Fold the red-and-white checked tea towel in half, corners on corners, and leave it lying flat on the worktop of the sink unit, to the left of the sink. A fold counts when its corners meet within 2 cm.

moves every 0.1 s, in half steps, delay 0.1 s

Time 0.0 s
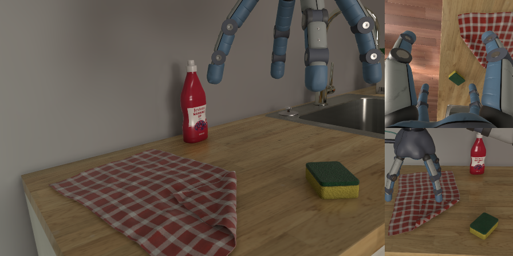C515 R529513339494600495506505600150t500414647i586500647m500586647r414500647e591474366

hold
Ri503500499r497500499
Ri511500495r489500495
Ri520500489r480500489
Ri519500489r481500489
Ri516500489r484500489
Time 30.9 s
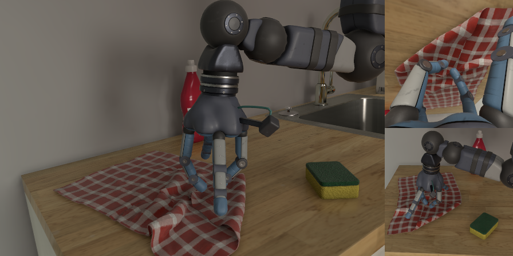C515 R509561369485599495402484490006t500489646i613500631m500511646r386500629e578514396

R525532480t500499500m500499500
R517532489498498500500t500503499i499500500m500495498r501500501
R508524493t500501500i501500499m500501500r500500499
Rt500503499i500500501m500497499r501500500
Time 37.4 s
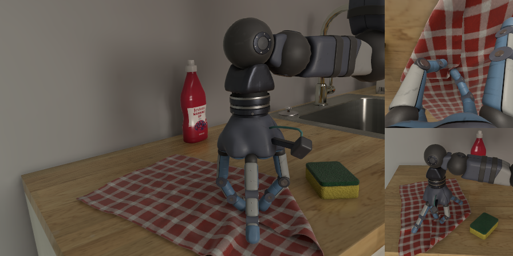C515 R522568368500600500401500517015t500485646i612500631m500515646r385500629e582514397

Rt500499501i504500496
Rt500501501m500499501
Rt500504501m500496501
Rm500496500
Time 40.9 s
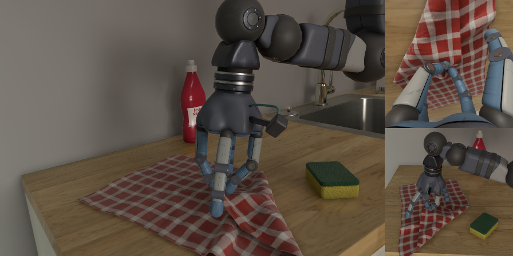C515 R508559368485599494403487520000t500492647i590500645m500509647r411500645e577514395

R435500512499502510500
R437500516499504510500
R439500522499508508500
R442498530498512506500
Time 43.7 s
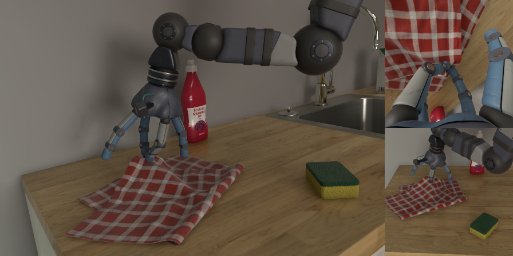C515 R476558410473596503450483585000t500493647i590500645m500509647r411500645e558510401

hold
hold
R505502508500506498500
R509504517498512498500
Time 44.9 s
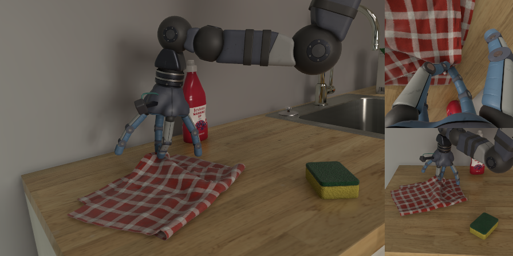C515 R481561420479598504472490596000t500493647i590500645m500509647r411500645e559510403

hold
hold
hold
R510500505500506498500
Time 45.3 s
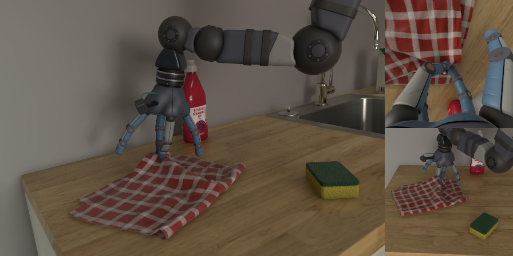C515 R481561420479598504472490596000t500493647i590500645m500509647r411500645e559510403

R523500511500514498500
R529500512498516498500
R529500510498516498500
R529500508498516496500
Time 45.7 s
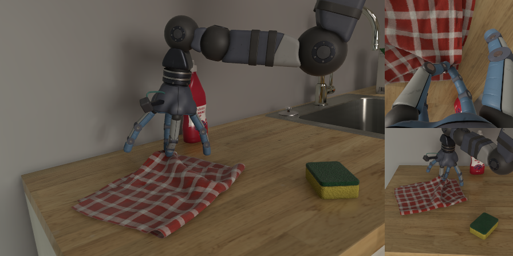C515 R487561422481598505483492598000t500493647i590500645m500509647r411500645e563511404

R528500506498514496500
R516500503
hold
hold
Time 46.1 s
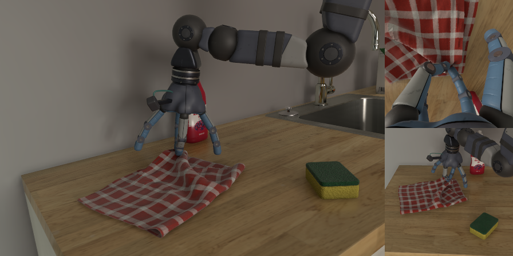C515 R491561423483598505489493599000t500493647i590500645m500509647r411500645e565512403

hold
hold
R495494488498502500500
R490488475496504498500
R488484467494506496500
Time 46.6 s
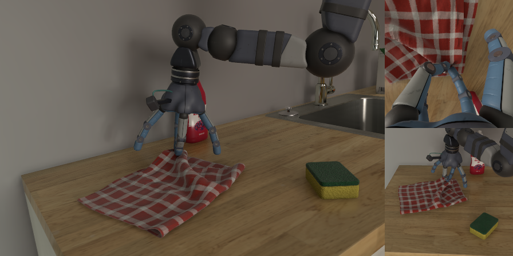C515 R490560421484599504490494599000t500493647i590500645m500509647r411500645e564512403

R488484463496506496500
R487490459496506496500
R489496459496508494500
R489504459496510494500
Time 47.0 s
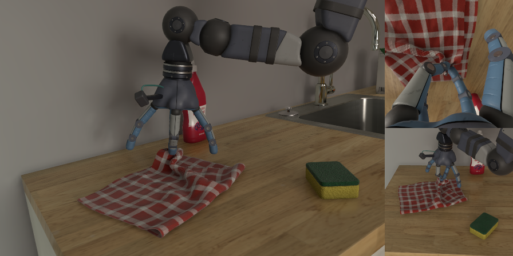C515 R487557412487599502495498600000t500493647i590500645m500509647r411500645e560511402

R489512459496508494500
R489516461498508494500
R492520464498508494500
R492522468498506494500
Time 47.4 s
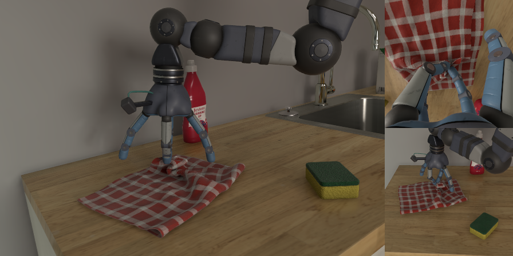C515 R485561403492600500502500600000t500493647i590500645m500509647r411500645e556510399

R492520476498504494500
R495510488
R500502496
hold
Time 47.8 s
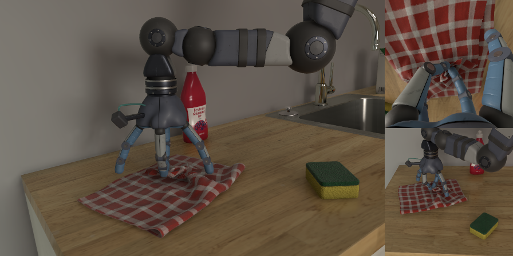C515 R484563400495600500504501600000t500493647i590500645m500509647r411500645e554509399

hold
R500500500502500500500t500510495m500485492r499500500
Rt500504497i507500497m500492495r493500497
Rt500493499i517500491m500505498r484500491
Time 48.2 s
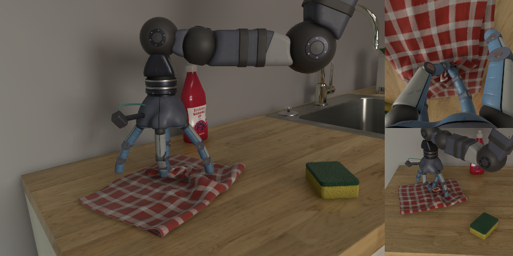C515 R484563400495600500504500600000t500492647i591500644m500509647r408500644e554509399

Rt500485499i519500489m500514499r483500490
Rt500484500i515500490m500516500r485500490
R500498500t500491500i509500493m500511501r489500491
R500484500500500502500t500497501i505500495r493500494
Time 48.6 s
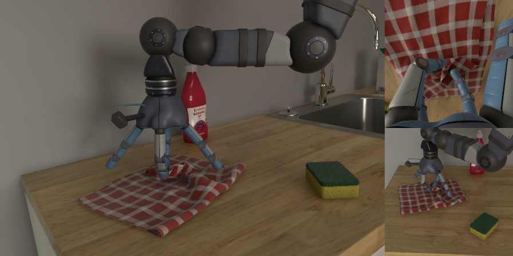C515 R484563400495600500504500600029t500477646i611500632m500522646r390500633e554509399

R500468500500500504500i504500497
R506450502500500506500i503500497
R512440501501498508500i503500497
R520458503503486508500i501500499
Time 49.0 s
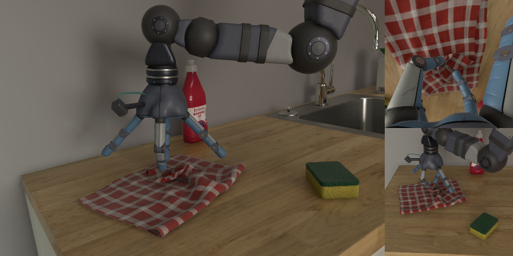C515 R485554400491600501504500600030t500476647i614500630m500523646r385500629e556510399

R526482504503474508500
R532496506505466508500
R537500508507464508500
R539502507507466508500
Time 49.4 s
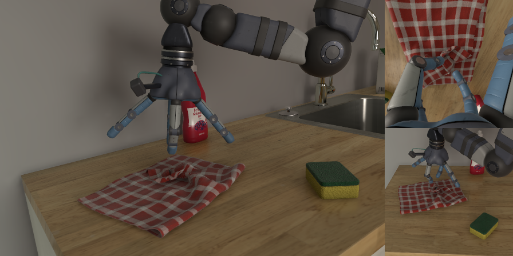C515 R491550401484599501483497599030t500477647i614500629m500523646r385500629e565512399

R541502507507466508500
R540504505509466507500
R538506505508466505500
R537508508508466503500
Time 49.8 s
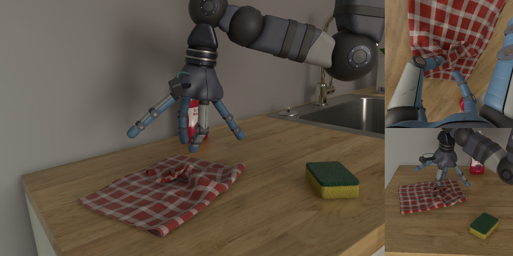C515 R500551402478598501459490590030t500477647i614500629m500523646r385500629e577514398

R537510508508466501500
R536512506508466497500
R534512506508466493500
R534512506508466493500
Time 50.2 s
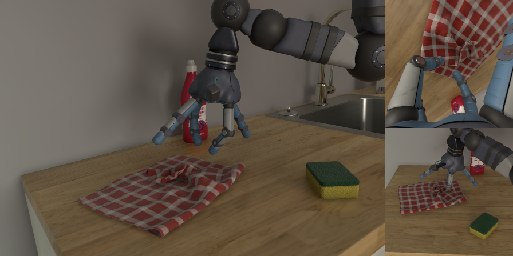C515 R508553404478598501436485576030t500477647i614500629m500523646r385500629e585515398

R534514506507466491500
R534516506507466491500
R535516508505466492500
R535516508505468492500
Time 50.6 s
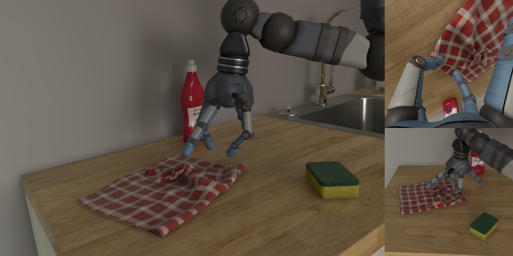C515 R515556405483599502418485555030t500477647i614500629m500523646r385500629e590514397

R530514506505468492500
R526512504504472494500
R520510503502480496500
R510506501
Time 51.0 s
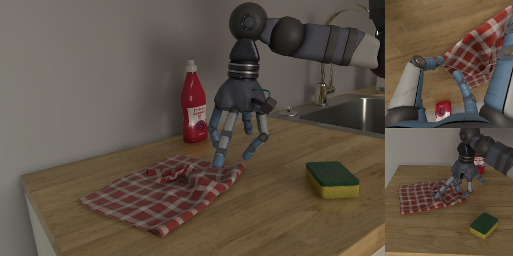C515 R523560406488599501407489534030t500477647i614500629m500523646r385500629e594514397

R502502502500498498500
hold
hold
R494508498500500496500
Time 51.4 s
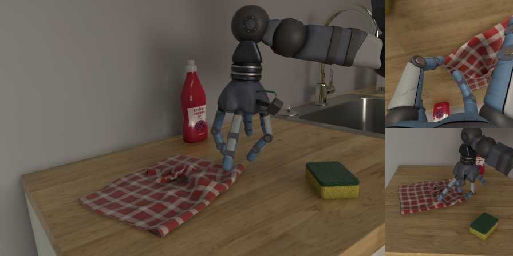C515 R523560407489599501406490533030t500477647i614500629m500523646r385500629e594514397

R486518499499500492500
R484522499499500490500
R488524499499500490500
R492522501500500494500
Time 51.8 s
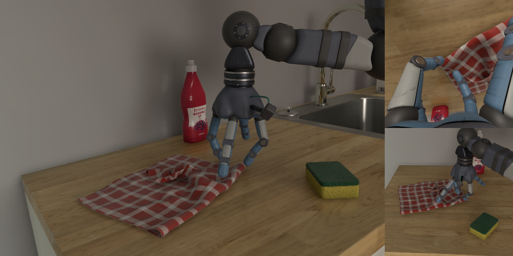C515 R520565406496600501406496533030t500477647i614500629m500523646r385500629e588515398

R496518500500500496500
R500512500
hold
hold
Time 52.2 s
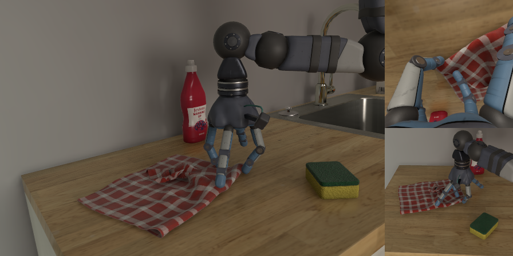C515 R520567406498600500406498533030t500477647i614500629m500523646r385500629e587515398

hold
R504500498
R508500495
R512500495
R516500493
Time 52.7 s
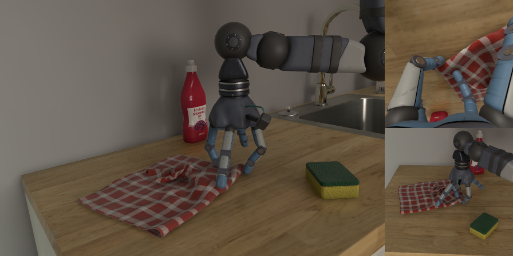C515 R521567406498600501406498533030t500477647i614500629m500523646r385500629e588514398

R518500493
R516500493
R508500495
hold
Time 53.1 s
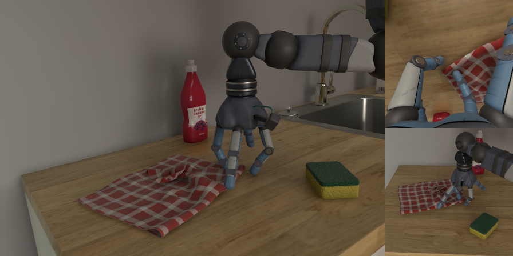C515 R524567404498600501406498533030t500477647i614500629m500523646r385500629e591514397

R500500500
hold
hold
R500500500498500498500
R502502500498500496500
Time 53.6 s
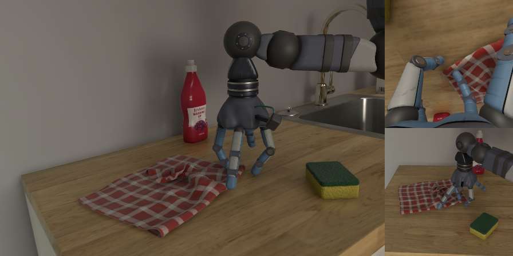C515 R524567404499600500406499533030t500477647i614500629m500523646r385500629e591514397

R506502498
R512500495
R514500493
R514500493
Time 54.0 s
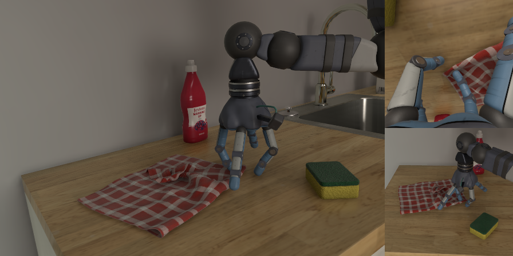C515 R526567403500600500406500533030t500477647i614500629m500523646r385500629e593514397

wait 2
R500500500
hold
R500498500t500498500m500502501
R494488500t500495500m500505501
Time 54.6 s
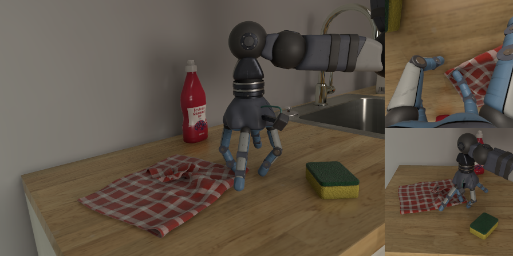C515 R528567403500600500406500533031t500476647i614500629m500523646r385500629e594514397

R488478499t500492500m500509500
R474482500502500500500t500490500m500511500
R466494502t500491500m500510500
R470506502m500506500
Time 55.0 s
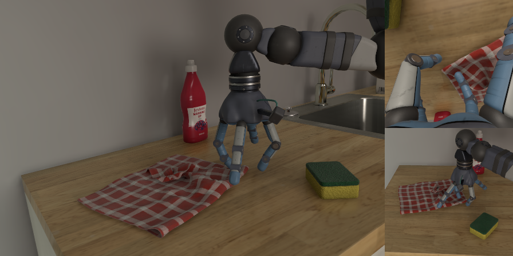C515 R524564403500600500406500533050t500467647i614500629m500533647r385500629e588514398

R482514501
R492510501
hold
R500500500
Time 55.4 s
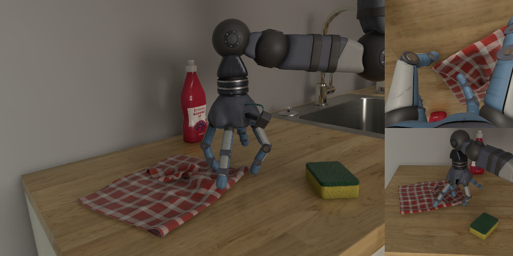C515 R520566403500600500406500533058t500463647i614500629m500537647r385500629e586515398

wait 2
R500504500
R500508500498500500500
R500508500
R502504500
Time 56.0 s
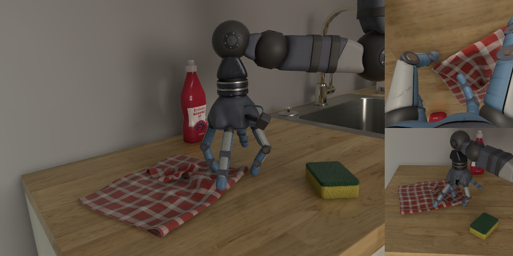C515 R520567403500600499406500533058t500463647i614500629m500537647r385500629e586515398

R506502502
R510500503
R514500503
R516500503
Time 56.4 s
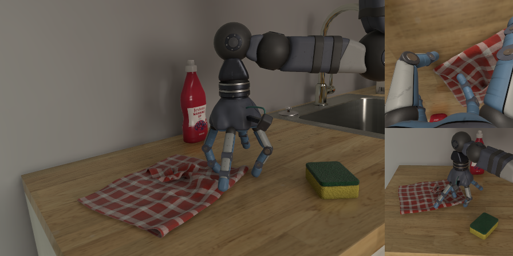C515 R522567404500600499406500533058t500463647i614500629m500537647r385500629e588514398

R516500505
R516500505
R516500505
R512500503
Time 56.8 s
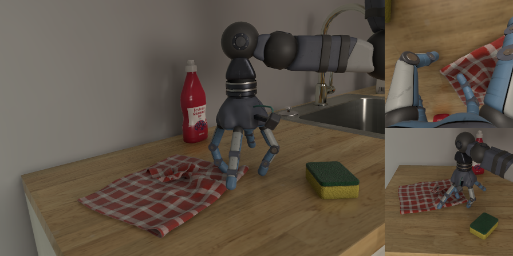C515 R526567405500600499406500533058t500463647i614500629m500537647r385500629e592514397

R508500501
hold
hold
hold
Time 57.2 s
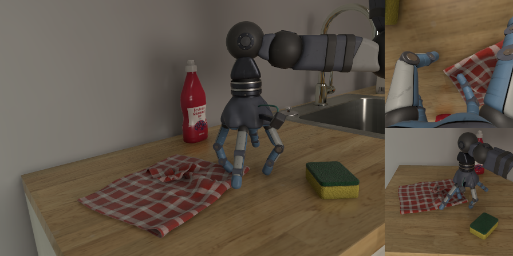C515 R527567405500600499406500533058t500463647i614500629m500537647r385500629e593514397

R498500500502500498500
R500500500502500496500
R504500500
R508502497
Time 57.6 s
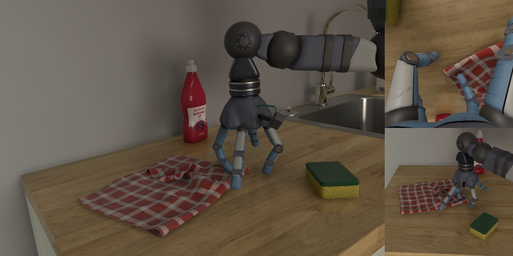C515 R527567405501600500406501533058t500463647i614500629m500537647r385500629e592514397

R512502495
R514500495
R516500495
R514500495
